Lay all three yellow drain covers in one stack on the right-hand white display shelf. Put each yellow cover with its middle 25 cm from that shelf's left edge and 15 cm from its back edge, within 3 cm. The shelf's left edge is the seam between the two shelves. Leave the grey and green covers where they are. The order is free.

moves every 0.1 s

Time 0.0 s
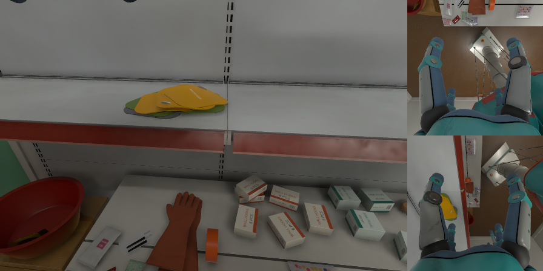C530 R530478315500600500422500437126t500427623i572500623m500572623r428500623e602428303 L466500290499600500577501564126t500573623i573500623m500427623r427500623e437416230

R500499499 L500499499
Ri502500499r498500499
Ri509500496r491500496
Ri512500494r488500494
Ri520500487r480500487
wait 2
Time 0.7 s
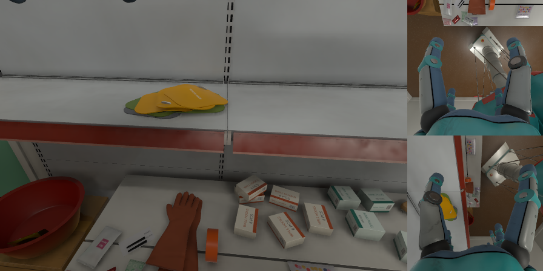C530 R530478315500600500422500437126t500427623i591500613m500572623r409500613e602428303 L466500289500600500577501564126t500573623i573500623m500427623r427500623e437416230

Ri506500496r494500496
hold
Rt500501500m500499500
R500501502t500509500m500491500
R498505506t500512500m500488500
R498505506t500511500m500489500
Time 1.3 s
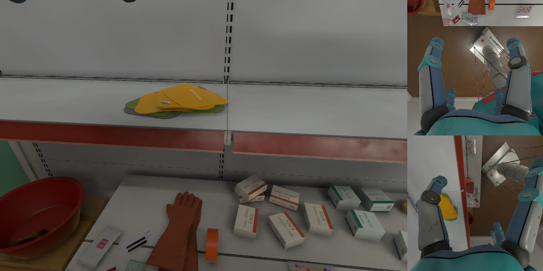C530 R530480316500600500422500437115t500435624i596500608m500564624r404500608e601428303 L466500289500600500577501564126t500573623i573500623m500427623r427500623e437416230

Rt500508499m500490499
Rt500506500m500490500
Rt500505500m500489500
Rt500506500m500488500
Rt500507500m500489500
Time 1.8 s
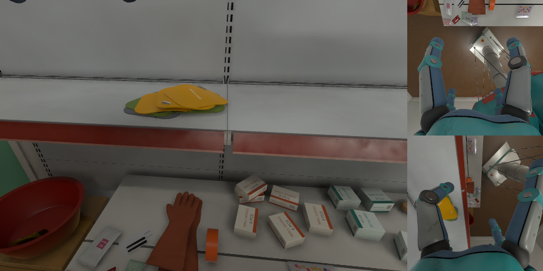C530 R530480317500600500422500437088t500446623i596500608m500548623r404500608e601428303 L466500289500600500577501564126t500573623i573500623m500427623r427500623e437416230

Rt500508500m500489500
R500498499t500508500m500488500
Rt500507500m500488500
Rt500507500m500494500
Rt500512500m500495500
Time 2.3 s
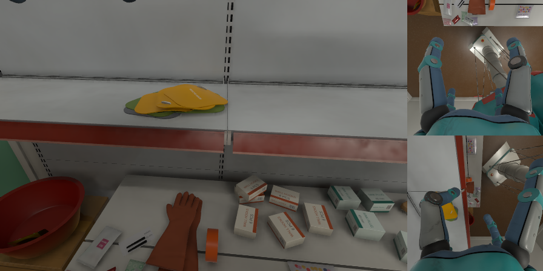C530 R530480317500600500422500437061t500458623i596500608m500533623r404500608e601428303 L466500289500600500577501564126t500573623i573500623m500427623r427500623e437416230

Rt500512500
Rt500504499i499500501m500491498r501500501
R501498500t500502500i500500501m500499500r500500501
R501498502500499501500t500503500
R501499506500498503500t500503500
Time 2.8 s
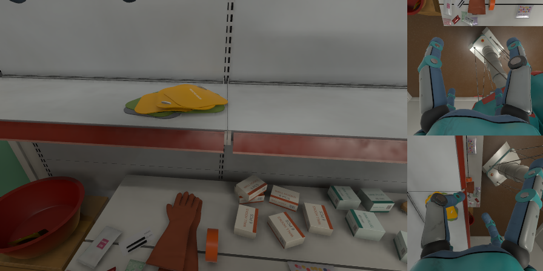C530 R530480318500600500423500437047t500468623i596500609m500528623r404500609e601428303 L466500289500600500577501564126t500573623i573500623m500427623r427500623e437416230

R502499510500497504500e506506501
R503499513500496505500i501500499r499500499e507506500
R503498515500495506500i502500498r498500498e508509502
R503499519500494507500e509512504
R504502522500493508500e510515505 L501499500
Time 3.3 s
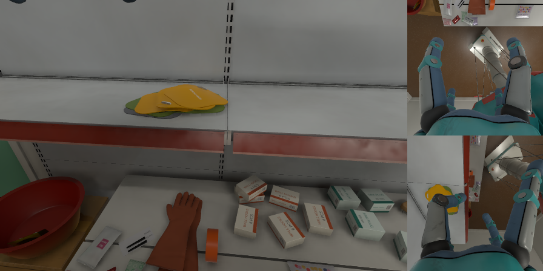C530 R531480326490599499429492431046t500470623i595500610m500530623r405500610e606433304 L466500290500600500577501564126t500573623i573500623m500427623r427500623e437416230

R505504525501492508500e511517506
R505505526502490508500e510519507
R504508528502488509500e509521509
R503511529502487509500e507523511
R502515529503486509500e505524512
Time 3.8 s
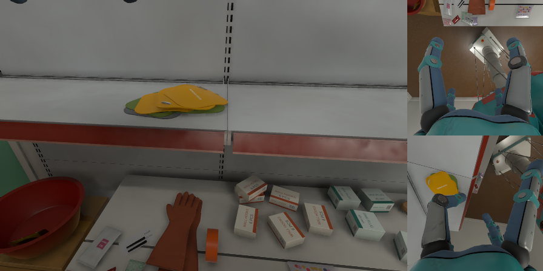C530 R533485341474596497446483417046t500470623i595500610m500530623r405500610e611444309 L466500290500600500577501564126t500573623i573500623m500427623r427500623e437416230

R500519529504485508500
R496522529504484507500e498525517
R494526527505482506500e495525518
R490528525506480506500e492523518
R488532523506479504500e489522519
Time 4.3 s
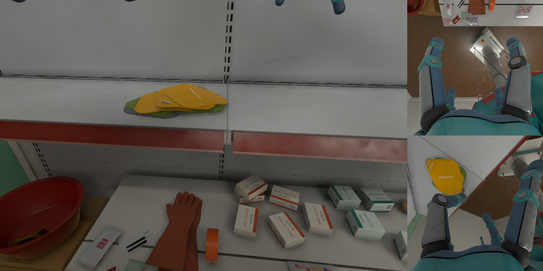C530 R530498356463593494478485404046t500470623i595500610m500530623r405500610e609458318 L466500290500600500577501564126t500573623i573500623m500427623r427500623e437416230

R484533520507478503500e485521520
R482533517508477502500e482517519
R480533515509477501500e480513518
R479532513509476499500e477511518
R480530511510475498500e475507517
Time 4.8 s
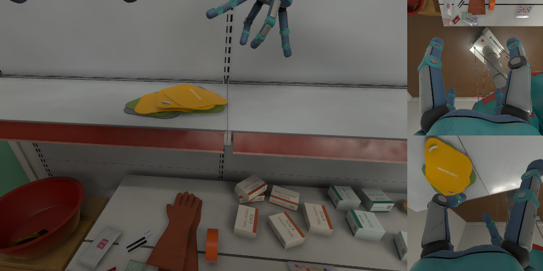C530 R520518366464593490523498403046t500470623i595500610m500530623r405500610e598467329 L466500290499600500577501564126t500573623i573500623m500427623r427500623e437416230

R480528509510475497500e475505515
R481525508510476496500e474503514
R483523507510476496500e475501512
R485519507510477495500e474499511
R487516507510479494500e475496509
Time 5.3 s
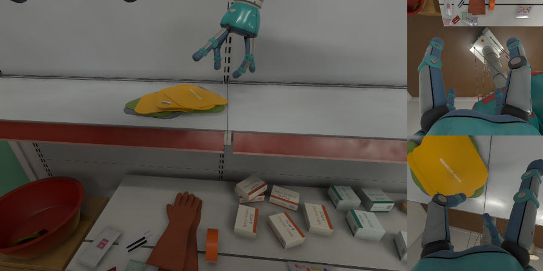C530 R511532371476597493565510425046t500470623i595500610m500530623r405500610e584468336 L466500290500600500577501564126t500573623i573500623m500427623r427500623e437416230

R489513507509480495500e478495507
R492509508508482495500e482496505
R494507507507484495500e483495504
R495505506506487495500e485495503
R496503505506490496500e489496502
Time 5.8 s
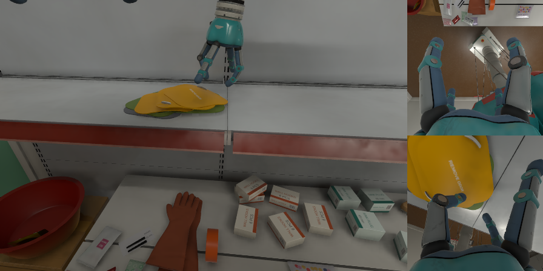C530 R506538375487599501587511452046t500470623i595500610m500530623r405500610e573466339 L466500290499600500577501564126t500573623i573500623m500427623r427500623e437416230

R497501504504492497500e492497501
R499500502502494498500e494499501
hold
R500499500501500500500
hold
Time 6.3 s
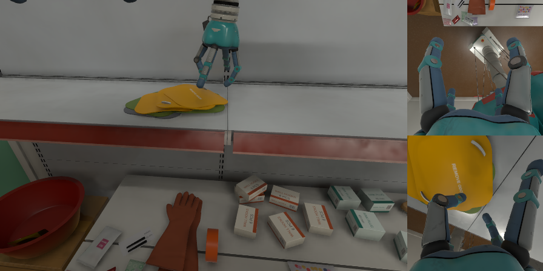C530 R505539377490599504591510460046t500470623i595500610m500530623r405500610e570465340 L466500290500600500577501564126t500573623i573500623m500427623r427500623e437416230

hold
R501499499500499500500
R503508499500496500500
R506518499500493500500
R508523499500492500500
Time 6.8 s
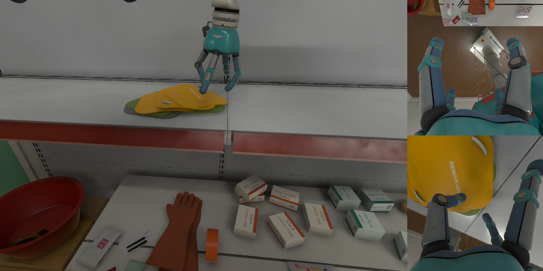C530 R506543377490599503593510465046t500470623i595500610m500530623r405500610e571467340 L466500290500600500577501564126t500573623i573500623m500427623r427500623e437416230

R507521499500491501500
R504518499500494501500
R502514499
R500510499
R500507499
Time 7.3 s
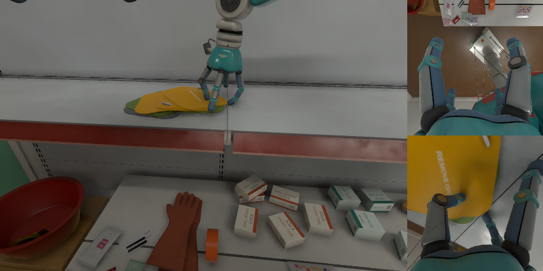C530 R508551377489599503596511473046t500470623i595500610m500529622r405500610e571471341 L466500290500600500577501564126t500573623i573500623m500427623r427500623e437416230

R500506500
R500505500t500502500i501500499m500498500r499500499
Rt500506499i499500500m500493499r501500500
R501505499500500500500t500507498i496500503m500490498r504500503
R502504499i495500504m500493498r505500504
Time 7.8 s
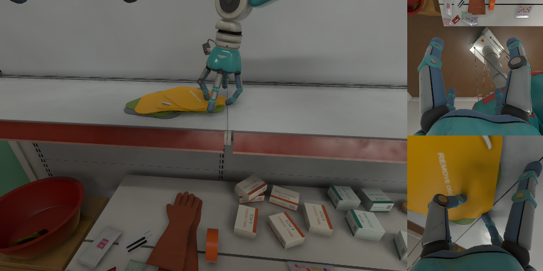C530 R508552377489599503596512474039t500472622i591500613m500525622r409500613e571471341 L466500290500600500577501564126t500573623i573500623m500427623r427500623e437416230

Rt500504499m500497499
Rt500502500m500500501
R503504499i502500498m500501501r498500498
R503506499500500500500t500501501i504500497m500502501r496500497
Ri505500496r495500496
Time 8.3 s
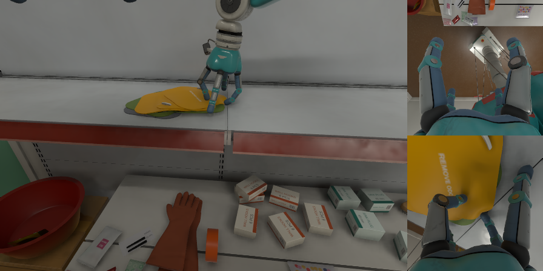C530 R508552377487599504596513474038t500472622i587500616m500524621r413500616e572471341 L466500290500600500577500564126t500573623i573500623m500427623r427500623e437416230

R503505499i506500495m500503501r494500495
Ri505500496r495500496
Ri505500496r495500496
hold
Ri503500497r497500497
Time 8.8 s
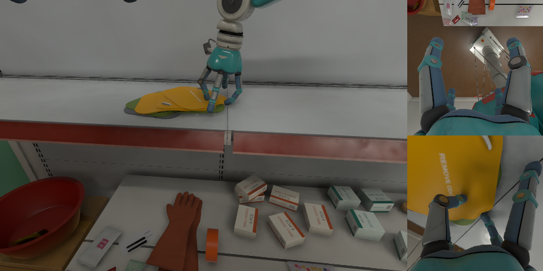C530 R508552377487599504596514474038t500473623i593500611m500524621r407500611e572471340 L466500290500600500577501564126t500573623i573500623m500427623r427500623e437416230

Rt500500501m500501502
Rm500494501
hold
Rt500501500
hold
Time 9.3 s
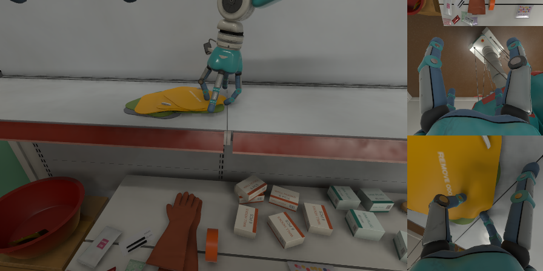C530 R508552377487599504596513474037t500471623i591500613m500521623r409500613e572471341 L466500290499600500577501564126t500573623i573500623m500427623r427500623e437416230

R501506499
hold
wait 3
Rt500512500
Rt500511501
Rt500513500
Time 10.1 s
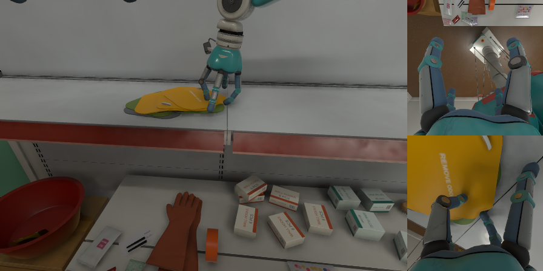C530 R507551377487599504596514474034t500474625i591500613m500522623r409500613e572471341 L466500290500600500577500564126t500573623i573500623m500427623r427500623e437416230

Rt500516497
Rt500518495
Rt500519494
Rt500519494
Rt500519493
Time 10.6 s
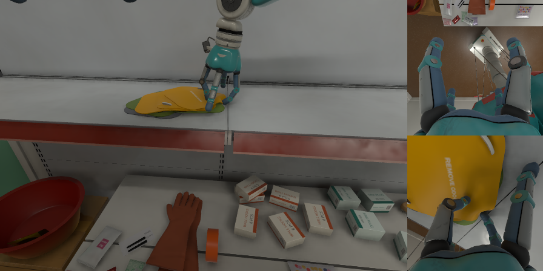C530 R507551377485599505595515474029t500480626i591500613m500523624r409500613e572471340 L466500290500600500577500564126t500573623i573500623m500427623r427500623e437416230

Rt500519493
Rt500520492
hold
Rt500520491
R509509498498501497500t500520490
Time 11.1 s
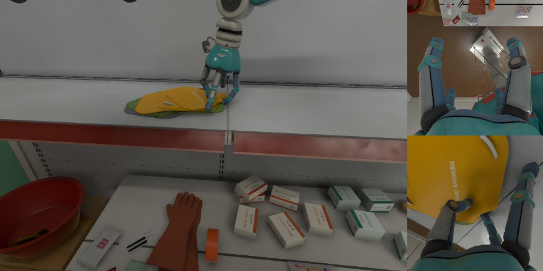C530 R506551377485599505595515474024t500486625i591500613m500523624r409500613e572471340 L466500290500600500577500564126t500573623i573500623m500427623r427500623e437416230

hold
Rt500504498i505500496m500493498r495500496
R510506497t500508495i503500497m500484493r497500497
R511503497t500515491i499500500m500476487r501500500
R510500497t500519489i496500503m500475486r504500503
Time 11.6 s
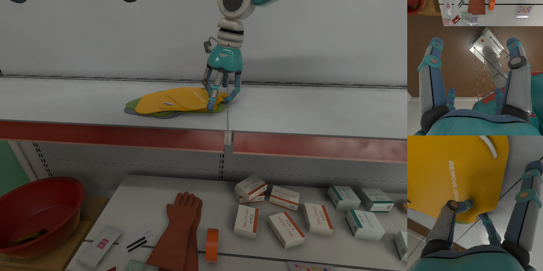C530 R508551377486599504595514473012t500489623i592500612m500514621r408500612e573471340 L466500290500600500577501564126t500573623i573500623m500427623r427500623e437416230

R509497497i495500504m500482490r505500504
R505492498i495500504m500488494r505500504
R502488499500500499500i494500504r506500504
R498481500i494500504r506500504
R497479500t500513492i494500503r506500503
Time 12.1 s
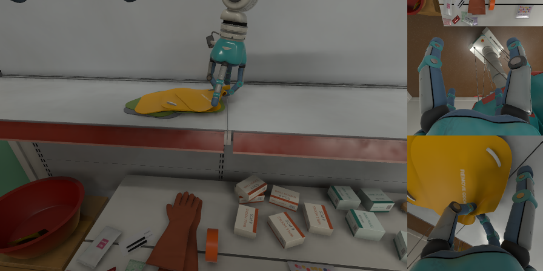C530 R510546376488599503596512473000t500495621i585500617m500508617r415500617e574468339 L466500290500600500577501564126t500573623i573500623m500427623r427500623e437416230

R498486500i494500503m500488494r506500503
R500494500
Rt500513491i495500503m500488493r505500503
Rt500514491m500487493
R501496499
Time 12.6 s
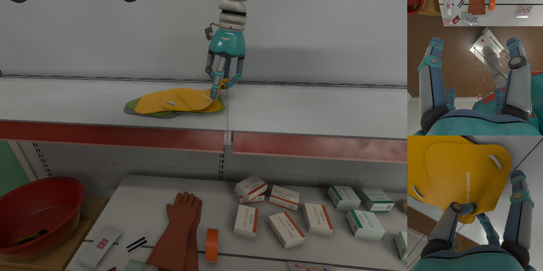C530 R509543377488599503596512473000t500495621i577500621m500508618r423500621e574467339 L466500290500600500577501564126t500573623i573500623m500427623r427500623e437416230

R502484500i499500500r501500500
R503471502
R505458503501500501500m500487492
R509452504i499500500r501500500
R519454506501499502500
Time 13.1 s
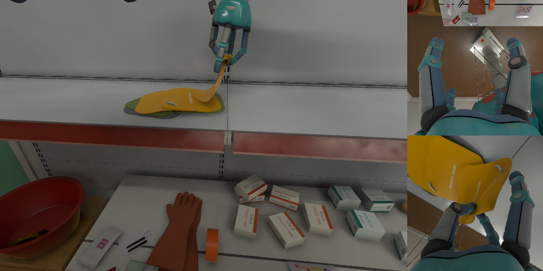C530 R511526378487599504595513473000t500495622i576500622m500508618r424500622e578461337 L466500290500600500577501564126t500573623i573500623m500427623r427500623e437416230

R530463510501499502500
R541481513501500503500
R547497514501500505500
R550506514501500505500
R550509513501500504500
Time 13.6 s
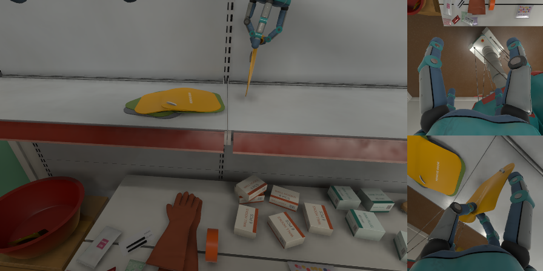C530 R533518385480598505594520474000t500495622i575500622m500508618r425500622e593458330 L466500290500600500577501564126t500573623i573500623m500427623r427500623e437416230

R550512508501500503500
R550513502
R550514496
R548515491500500498500
R544519488
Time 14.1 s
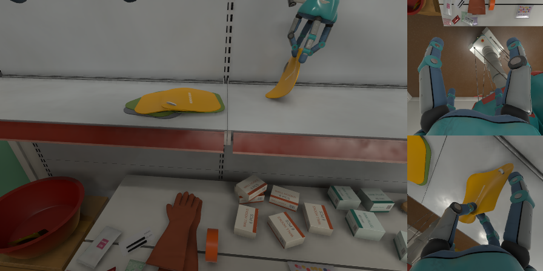C530 R561526385479598506594522474000t500495622i575500622m500508618r425500622e606457321 L466500290500600500577501564126t500573623i573500623m500427623r427500623e437416230

R540524488499500498500
R535528490499501498500
R530528492500500498500
R526525493500500498500
R521520494
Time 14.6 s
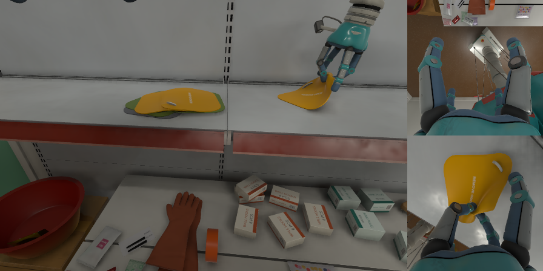C530 R579541380482598505595518474000t500495622i575500622m500508618r425500622e611457316 L466500290500600500577501564126t500573623i573500623m500427623r427500623e437416230

R517516495
R514511496500500499500
R508506497
hold
hold
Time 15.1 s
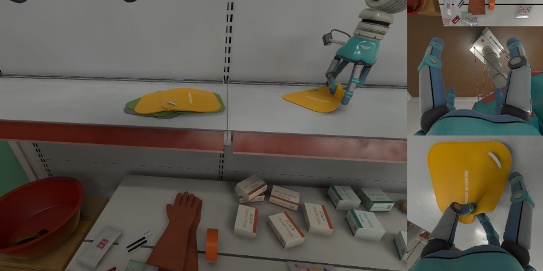C530 R585546378483598505595517474000t500495622i575500622m500508618r425500622e612457315 L466500290500600500577501564126t500573623i573500623m500427623r427500623e437416230

R500498500
R504498499t500510493i503500499m500491495r497500499
R507499498t500496499i510500495m500503501r490500495
R508499497t500482501i516500491m500517504r484500491
R507498497t500478502i512500492m500521505r488500492
R506497498t500479500i511500492m500520503r489500492
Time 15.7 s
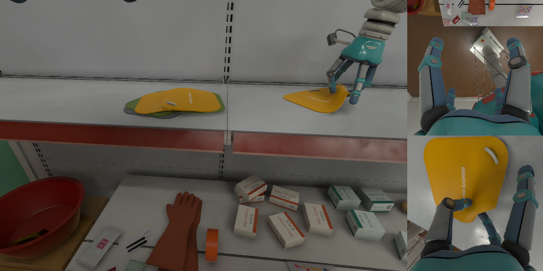C530 R588546377483598505595517474028t500480623i588500615m500521622r412500615e613457314 L466500290500600500577501564126t500573623i573500623m500427623r427500623e437416230

R505496498t500489500i508500493m500515501r492500493
R504492499t500497500i506500496m500508500r494500496
R501487499m500499500
R493482498499502500500
R483479497499503499500m500496500
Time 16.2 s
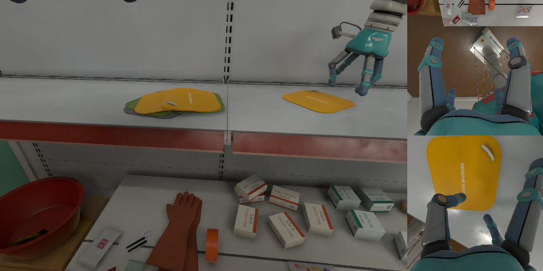C530 R588541377483599505595517473049t500470623i596500609m500532623r404500609e614455312 L466500290499600500577501564126t500573623i573500623m500427623r427500623e437416230

R469481496499505498500
R457485495499506498500
R451492494499506498500
R450496494499506497500
R449498494498506497500e483508520
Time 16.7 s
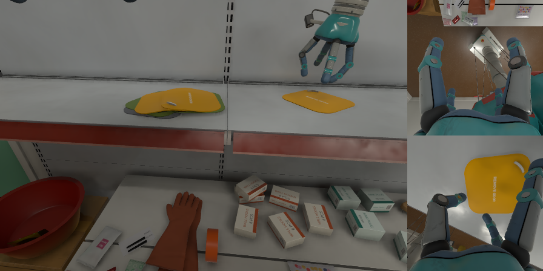C530 R565535375488599505592513463046t500470623i596500609m500530623r404500609e610456317 L466500290499600500577501564126t500573623i573500623m500427623r427500623e437416230

R449499494498506498500e479507522
R449499494499506498500e476506522
R450499494499507498500
R450499494499507498500
R450500494499506498500
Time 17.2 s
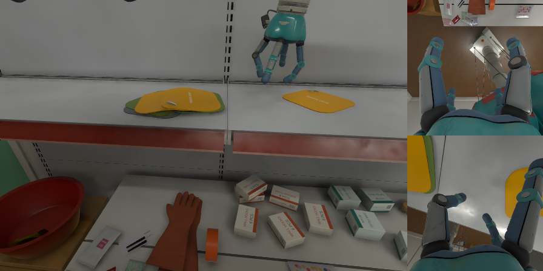C530 R537535372493600504587508451046t500470623i596500609m500530623r404500609e596460329 L466500290499600500577501564126t500573623i573500623m500427623r427500623e437416230

R450501494499506498500
R450502494499506498500
R451503494498506498500
R453503495499506498500
R462502495499505499500
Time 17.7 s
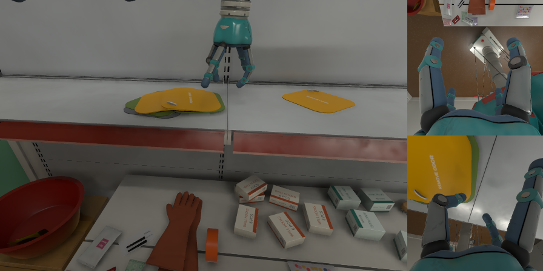C530 R510538369498600502581503442046t500470623i596500609m500530623r404500609e574465339 L466500290500600500577501564126t500573623i573500623m500427623r427500623e437416230

R473501496500503499500
R487500497
Re494497501
R500499499500500501500
hold
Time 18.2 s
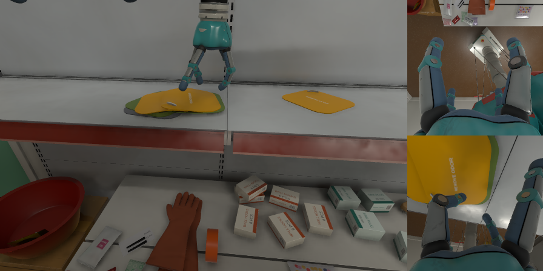C530 R502538368498600502579502439046t500470623i596500609m500530623r404500609e567466341 L466500290500600500577501564126t500573623i573500623m500427623r427500623e437416230

hold
R501500500500499500500
R501510499500493500500
R501521498500487500500
R501525498500485500500
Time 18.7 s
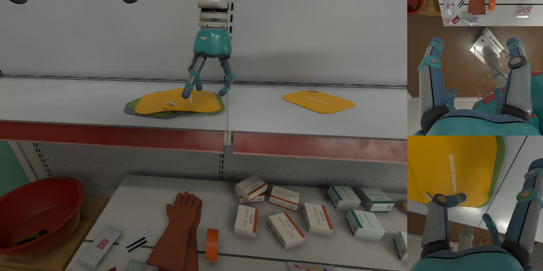C530 R502544368498600501585502448046t500470623i596500609m500530623r404500609e567469341 L466500290500600500577501564126t500573623i573500623m500427623r427500623e437416230

R502522498500486500500
R501518499500491500500
R500514499
R500509499
R502508498
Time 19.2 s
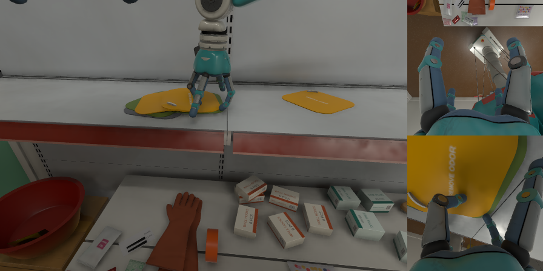C530 R502552369498600502592503460046t500471622i596500609m500531623r404500609e566473342 L466500290500600500577500564126t500573623i573500623m500427623r427500623e437417230

R502507498m500499500
R502506498t500503500i498500501m500493499r502500501
Rt500506499i495500504m500489497r505500504
Ri495500504m500488497r505500504
Ri495500504m500489497r505500504
